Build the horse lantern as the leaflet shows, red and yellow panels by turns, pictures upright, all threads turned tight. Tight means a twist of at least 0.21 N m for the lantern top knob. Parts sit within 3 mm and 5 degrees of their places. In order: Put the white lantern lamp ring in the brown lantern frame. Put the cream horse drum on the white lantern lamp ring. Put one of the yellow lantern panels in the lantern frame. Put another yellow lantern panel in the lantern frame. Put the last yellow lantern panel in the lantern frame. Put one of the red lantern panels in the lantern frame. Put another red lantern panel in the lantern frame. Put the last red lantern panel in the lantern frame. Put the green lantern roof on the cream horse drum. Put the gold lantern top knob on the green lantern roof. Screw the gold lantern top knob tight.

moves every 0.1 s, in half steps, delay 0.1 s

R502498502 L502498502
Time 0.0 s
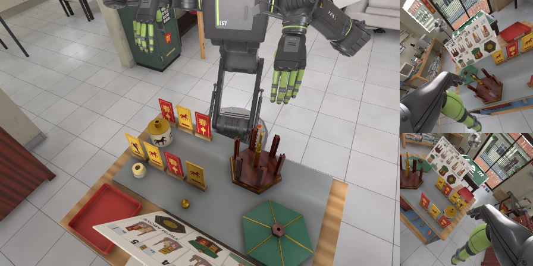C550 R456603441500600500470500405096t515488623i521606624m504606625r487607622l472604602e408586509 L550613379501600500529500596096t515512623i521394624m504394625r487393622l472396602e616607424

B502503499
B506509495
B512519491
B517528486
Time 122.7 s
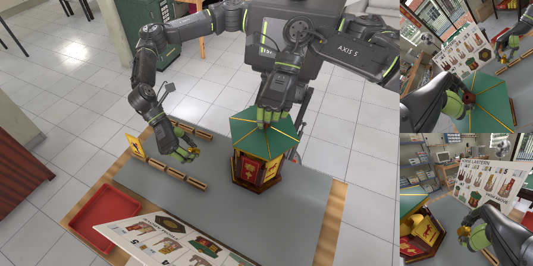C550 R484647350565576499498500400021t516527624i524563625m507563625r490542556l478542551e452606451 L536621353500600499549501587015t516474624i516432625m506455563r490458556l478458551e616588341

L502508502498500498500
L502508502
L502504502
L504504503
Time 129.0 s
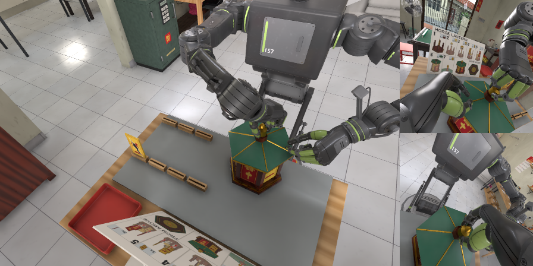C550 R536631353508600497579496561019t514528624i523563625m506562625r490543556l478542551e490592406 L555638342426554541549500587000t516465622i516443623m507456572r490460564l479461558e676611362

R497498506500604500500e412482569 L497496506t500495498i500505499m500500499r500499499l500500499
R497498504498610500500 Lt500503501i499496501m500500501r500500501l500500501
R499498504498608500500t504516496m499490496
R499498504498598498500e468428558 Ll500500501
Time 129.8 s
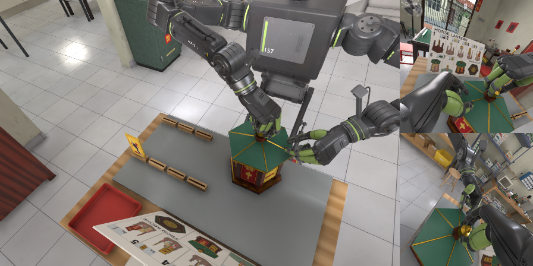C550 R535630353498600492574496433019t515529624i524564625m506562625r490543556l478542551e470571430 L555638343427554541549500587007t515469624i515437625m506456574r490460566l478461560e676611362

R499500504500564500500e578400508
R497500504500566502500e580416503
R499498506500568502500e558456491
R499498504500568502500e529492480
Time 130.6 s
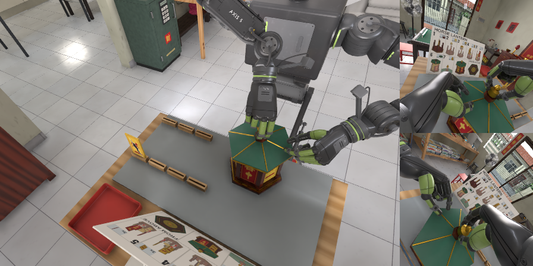C550 R535630353493600497476495403019t516529624i524564625m506561625r490543556l478542551e492551426 L554638343427554541549500587008t515469624i515437625m506456574r490460566l478461560e676611362

R500496502500610502500t500511497i499492498m500493497e552556428
R498494500500608500500t501513496m500492496e533588422
R498494502500608500500t502515496i499491497e530602425
R498494502500608500500t503517495e537600436
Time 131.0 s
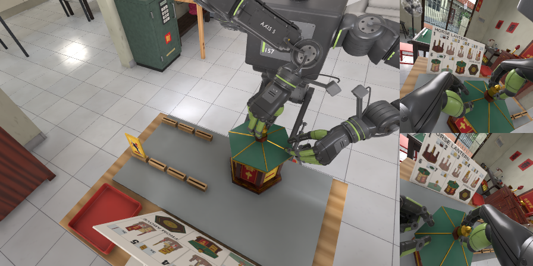C550 R535630353493600503413495451020t515527624i524563625m506561625r490543556l478542551e504560412 L555638342426554541549500587008t515469624i515437625m506456574r490460566l478461560e676611362

R500494502500594500500
R499494504500568502500m499491496e549516482
R497494504500540500500
Re518492498
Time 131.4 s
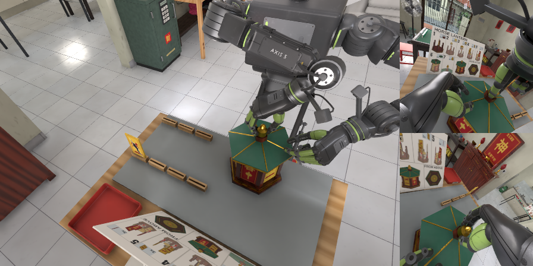C550 R535631353496600507401495516019t515528624i524563625m506561625r490543556l478542551e512574403 L554638342427554541549500587008t515469624i515437625m506456574r490460566l478461560e676611362

R498494502
R498494502500500500500
hold
Rt503516496m500492496
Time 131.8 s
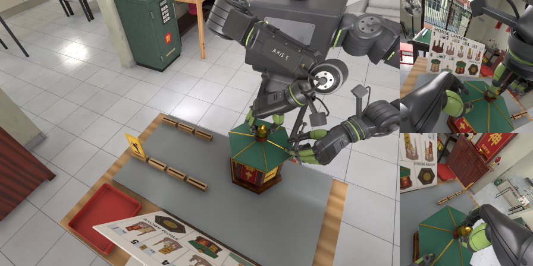C550 R535631353498600507403496523019t515528624i524563625m506561625r490543556l478542551e514573403 L555637343426554541549500587008t515469624i515437625m506456574r490460566l478461560e676611362

Rt501508498i499496499m500496498
Rt500499500i500501500m500501500
Rt500498500i500503500m500502500
Rt500496500i500504500m500504500
Rt500493500i500508500m500511500r500499502l500499502
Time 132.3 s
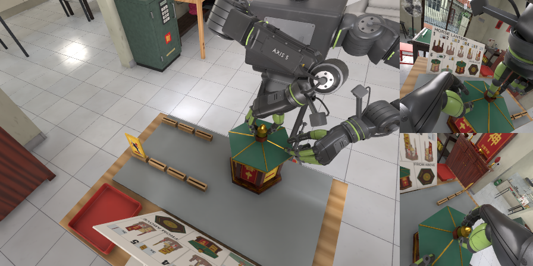C550 R535630353497600507403496523024t515525625i524565625m506563625r490543556l478542551e514572403 L555637343426554541549500587008t515469624i515437625m506456574r490460566l478461560e676611362

Rm500511500r500497504l501498503
Rt500497500m500507500r500498506l501498506
Rt500501500r500500504l500500504
R501498506496480499500r500500503l500500503e482506502 L495502505
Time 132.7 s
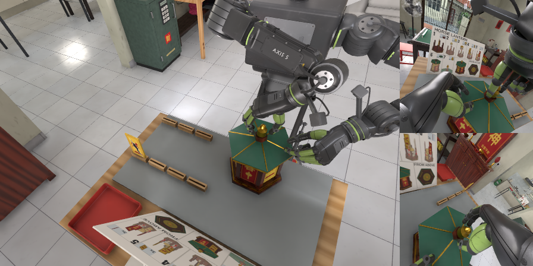C550 R535630353497600507403496523039t515519625i524572625m506573625r490540561l479540556e514572403 L555637342426554541549500587008t515469624i515437625m506456574r490460566l478461560e676611362

R501498506488450500500r500500502l500500502e446510509 L491510509500498500500
R497498506486424498500i500501500m501499500r500500502 L489514511500496500500
R497498504492406497500r500500502 L489512511
R499496504498396500500r500500502l501500501 L493510507
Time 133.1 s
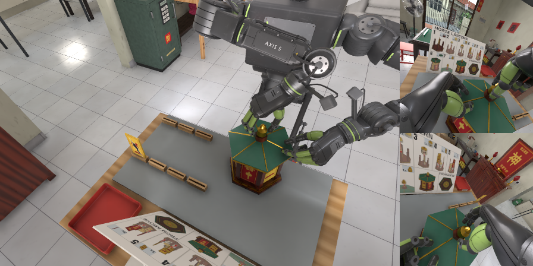C550 R535630353497600499402497481037t515521625i524573625m506573625r490541564l478540558e504573405 L553640343426554540548500588008t515470624i515437625m506456574r490460566l478461560e675613361

R499496504498392500500 L497506504
R500498502498392500500e413504549 L498504500500504500500
R500500502500394500500l500499501 L496502497500508500500
R499500504500394500500 L496500497500508500500
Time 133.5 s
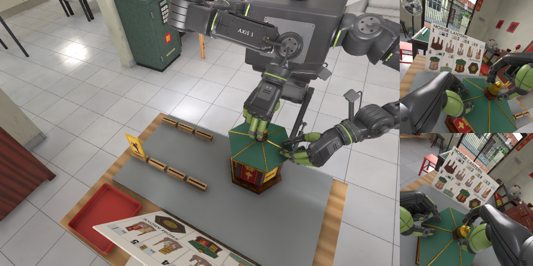C550 R535630353498600496446495416037t515521625i524573625m507573625r490541565l479540559e486571414 L552642344426554542549500587008t516470624i515437625m506456574r490460566l478461560e674614361

R497498504500394498500e422538554 Lt499500500
R498498502500400498500
R498498502500410498500 Li500499501
R500498502500416498500
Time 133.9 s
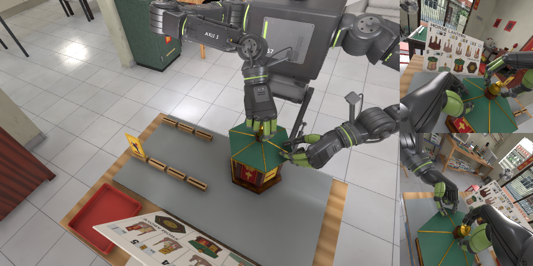C550 R535630353500600496520496402037t515521625i524573625m507573625r490541566l479539560e470579425 L552642343428554544552500586008t516470624i515437625m506456574r490460566l478461560e673613360

R498498500500420498500
R498498500500420498500e495540493 Lt499500500
R498498502500418498500 Lt498500500
R500498502500412498500
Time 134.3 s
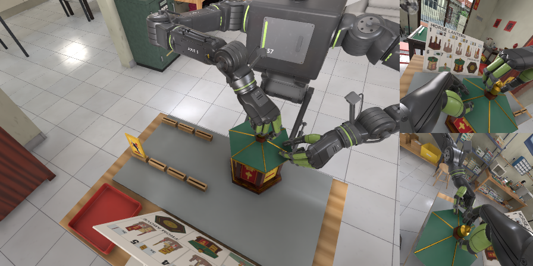C550 R535630353502600498572497431037t515521625i524573625m507573625r490541566l479539560e466588427 L552642343428553544552500586008t515470624i515437626m506456574r490460566l478461560e673613361

R500500502500406500500e537544452
R500500502498400500500
R499498504498394500500 Li499500499
R499498504500392500500e592504427
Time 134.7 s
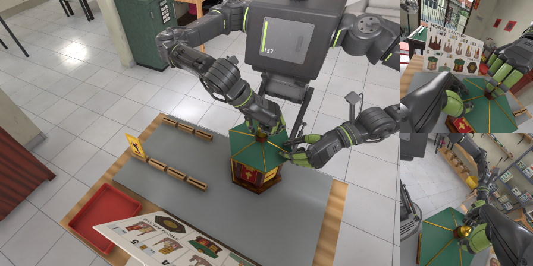C550 R535630353504600500600496494037t515521625i524573625m507573625r490541566l479539560e473597418 L552642343428553544552500586008t515470624i515437626m506456574r490460566l478461560e673613361

R501498504500394502500
R501498504500412502500e596472446
R499498504500436502500e575464464
R496496503500466502500
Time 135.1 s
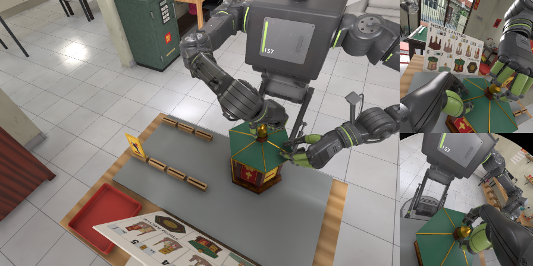C550 R536630353504600502580496560037t515521625i524573625m507573625r490541566l479539560e492596404 L552642343428553544552500586008t515470624i515437625m506456574r490460566l478461560e673613361

hold
R497500504
hold
Lt499501500
